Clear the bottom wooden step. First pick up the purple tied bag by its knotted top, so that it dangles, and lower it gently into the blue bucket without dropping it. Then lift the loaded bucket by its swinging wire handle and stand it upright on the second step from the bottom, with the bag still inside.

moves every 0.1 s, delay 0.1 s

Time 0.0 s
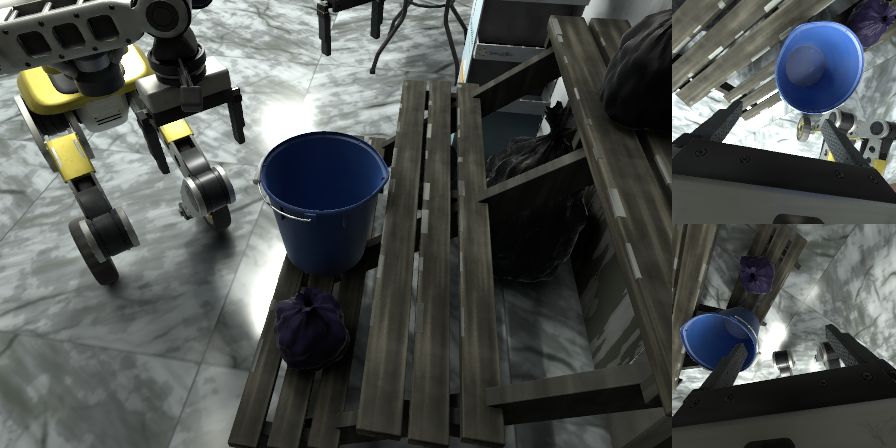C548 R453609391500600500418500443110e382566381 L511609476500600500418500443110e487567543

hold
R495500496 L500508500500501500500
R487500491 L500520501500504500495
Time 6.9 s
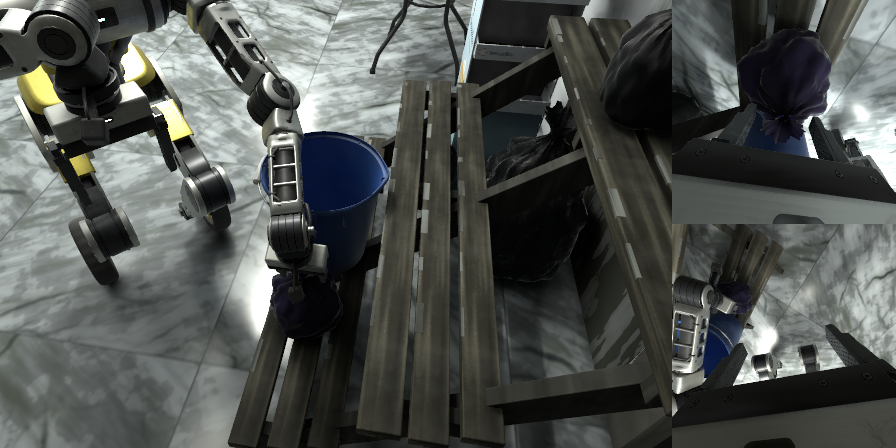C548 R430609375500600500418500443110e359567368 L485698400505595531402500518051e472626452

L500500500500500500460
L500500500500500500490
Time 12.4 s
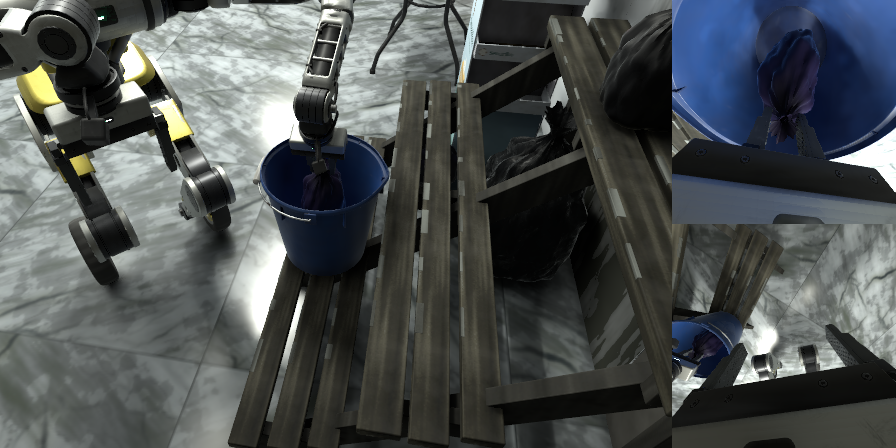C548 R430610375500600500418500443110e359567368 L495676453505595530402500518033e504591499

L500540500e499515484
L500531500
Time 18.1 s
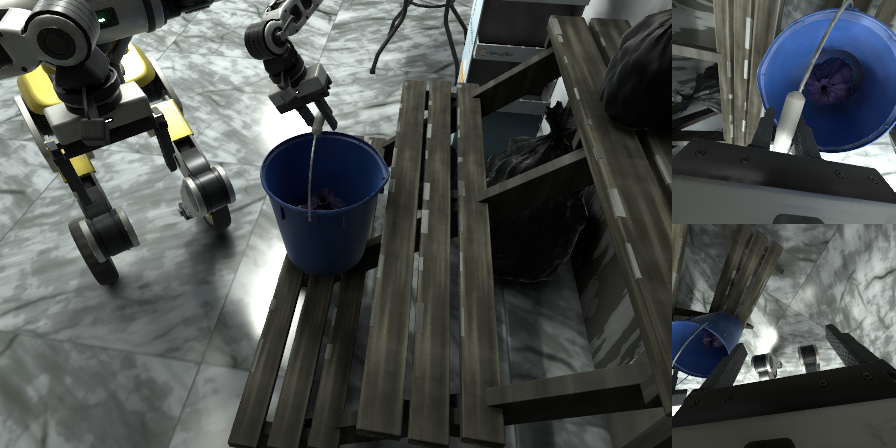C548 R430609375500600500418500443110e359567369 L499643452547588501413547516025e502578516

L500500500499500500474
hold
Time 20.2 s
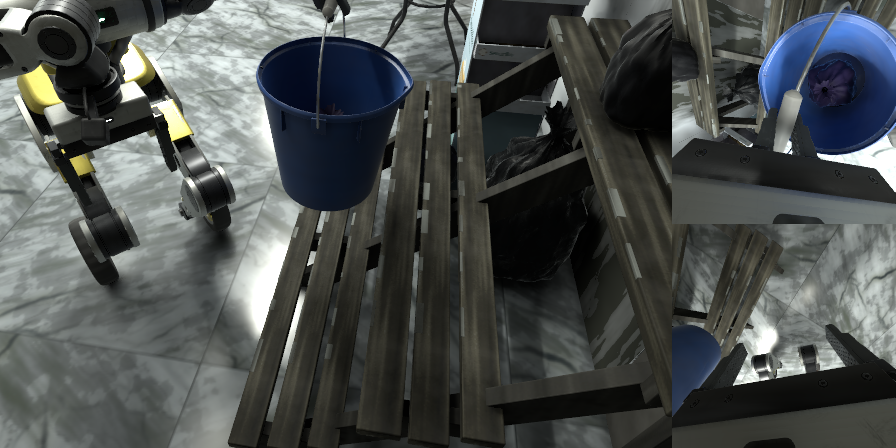C548 R430609375500600500418500443110e359566369 L509581446546589501412546516020e495555512

L545495472e501495476
L546499472e501496473
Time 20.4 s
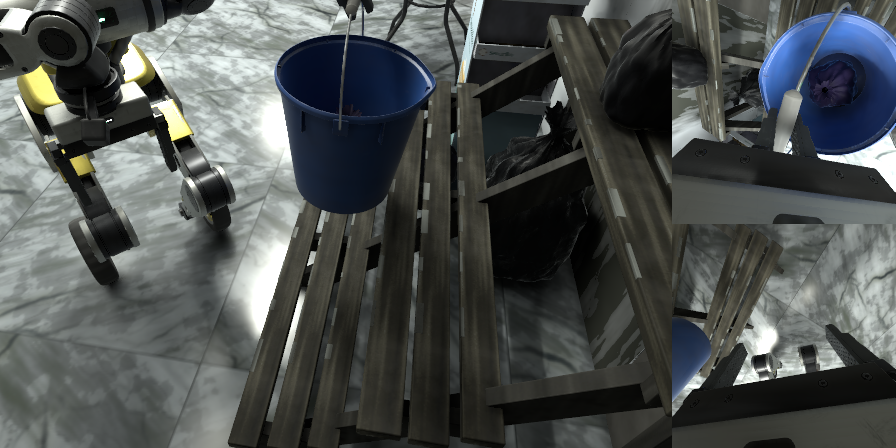C548 R430610375500600500418500443110e359567369 L518580440546589501412546516020e495554507

L546499472e500497470
L546499472e499498466
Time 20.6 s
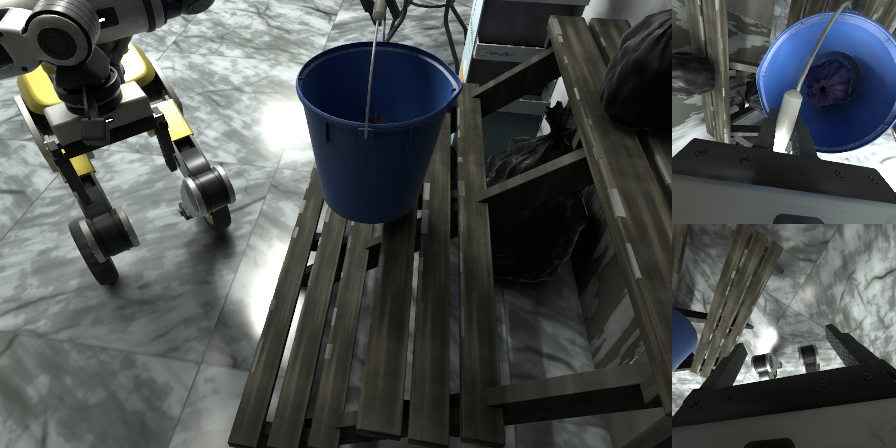C548 R430609375500600500418500443110e359567369 L529580434547588501413546516020e495553500

L545498473e497499462
L543498474e495502460
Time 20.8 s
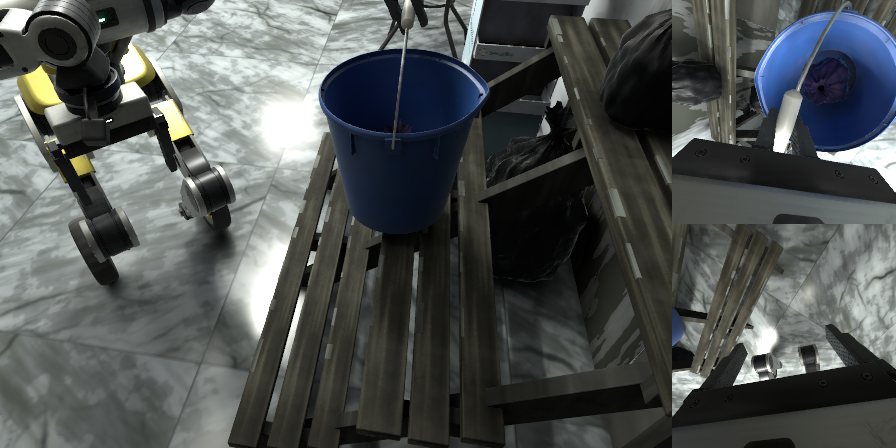C548 R430609375500600500418500443110e359566369 L539580427546589501412546516020e495553492

L540499475e494506455
L533505479
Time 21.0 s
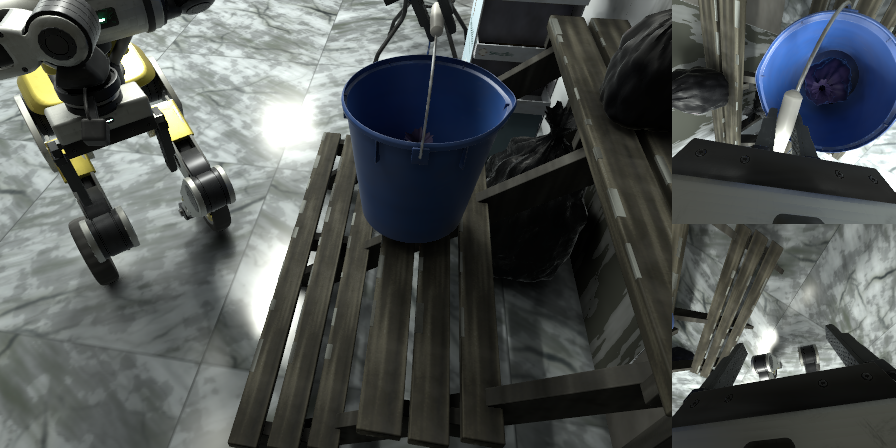C548 R430609375500600500418500443110e359566369 L548580422546589500412546516020e493554482

L526513484500500498500
L516515490
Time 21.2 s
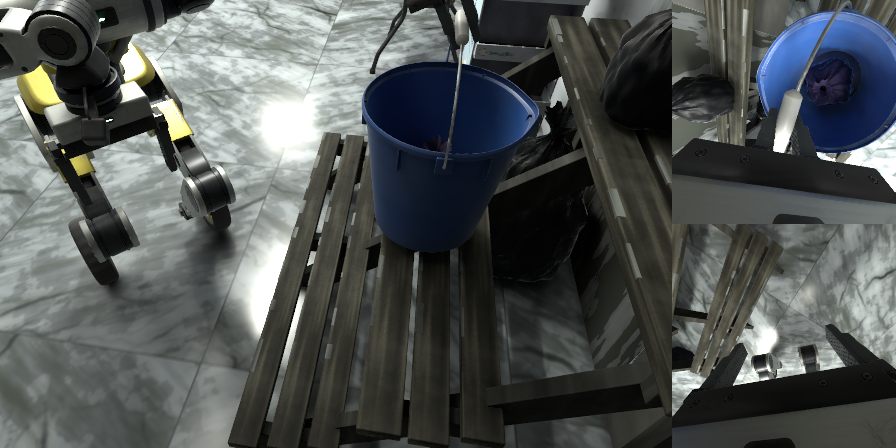C548 R430610375500600500418500443110e359566369 L554583418546589500413546516020e492557474

L507514495
L501511499
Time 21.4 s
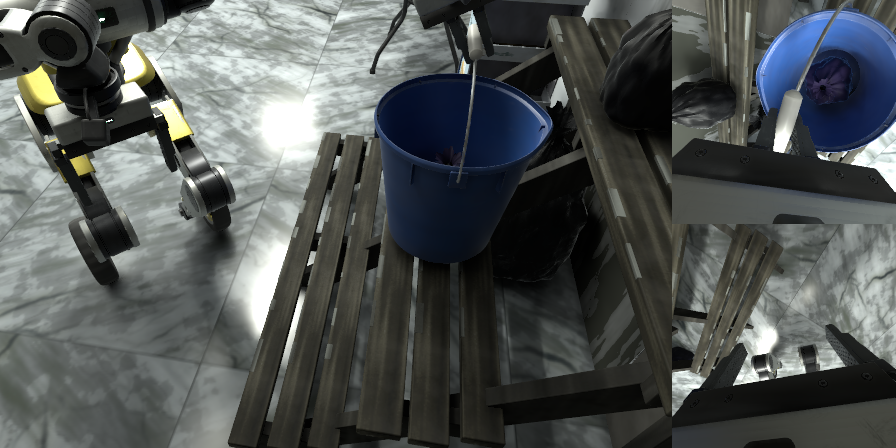C548 R430610375500600500418500443110e359566369 L557587416548588500413547516020e492559473

L499509500
L498505501
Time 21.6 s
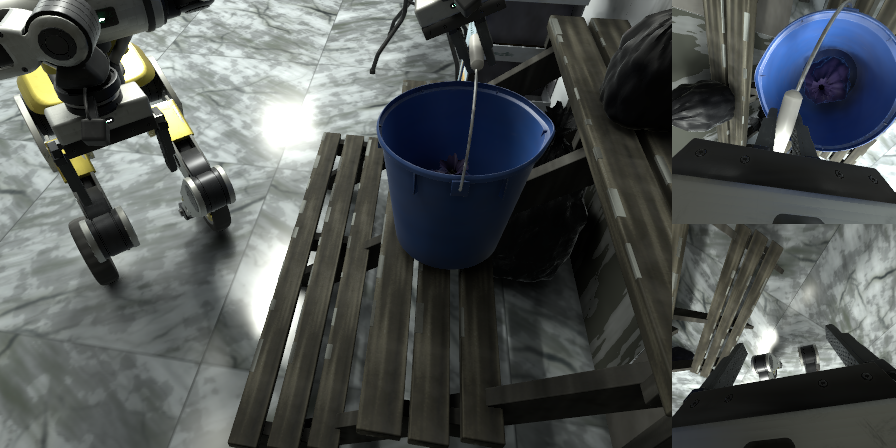C548 R430610375500600500418500443110e359566369 L558589415548588500413548516020e493560474

hold
hold
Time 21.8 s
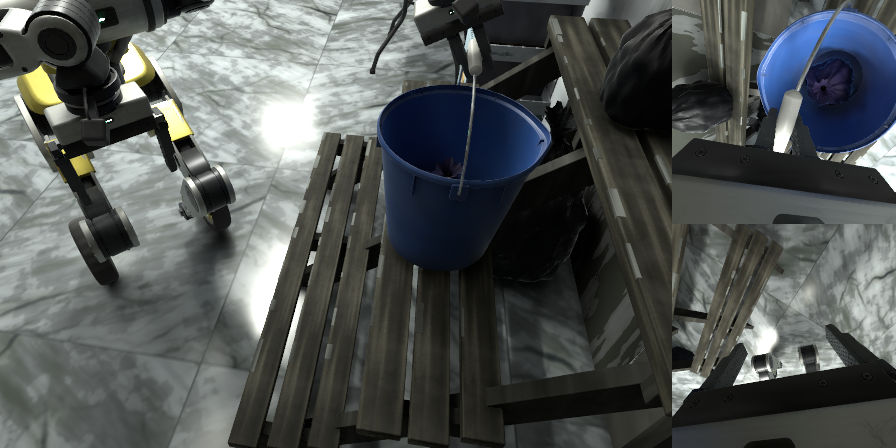C548 R430609375500600500418500443110e359566369 L557591415548588500413547516020e494560475

L500501500500500500514
hold
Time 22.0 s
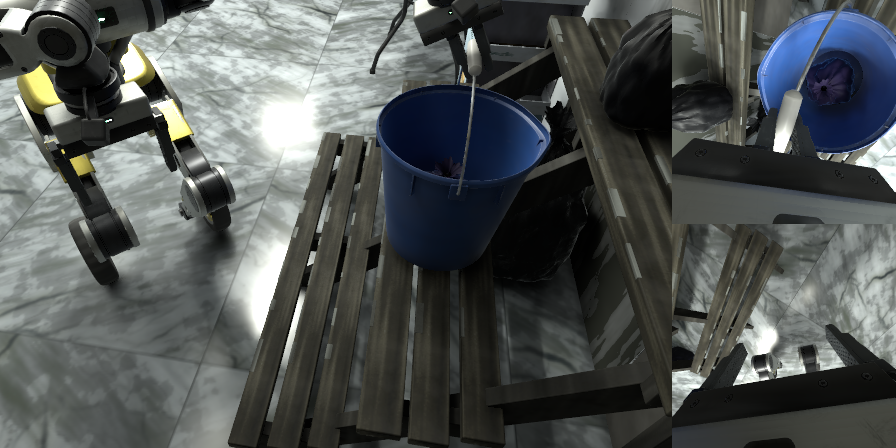C548 R430609375500600500418500443110e359566369 L557591415548588500413547516020e494560475

hold
hold
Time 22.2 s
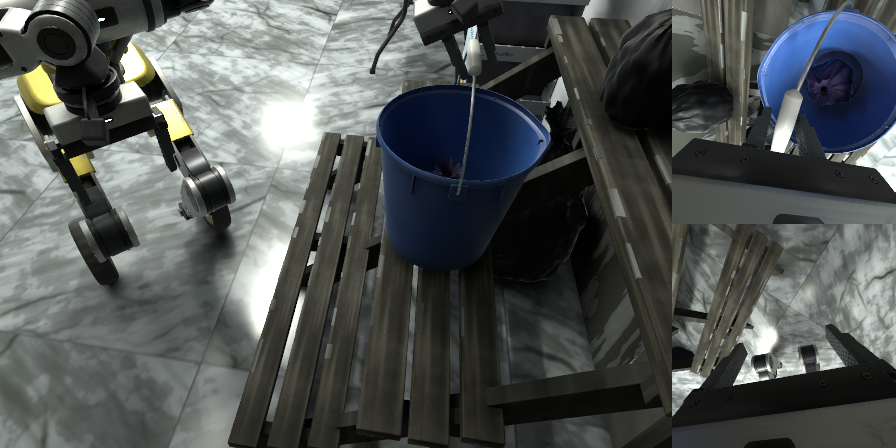C548 R430609375500600500418500443110e359566369 L557591415548588500413547516034e494560475

hold
L492500501
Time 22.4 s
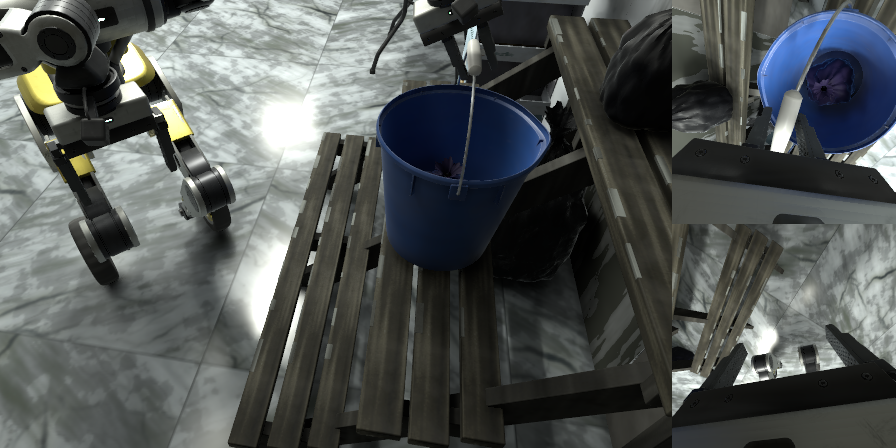C548 R430609375500600500418500443110e359566369 L557591415548588500413547516034e494560475

L481500503500500499500
L470504506500500497500
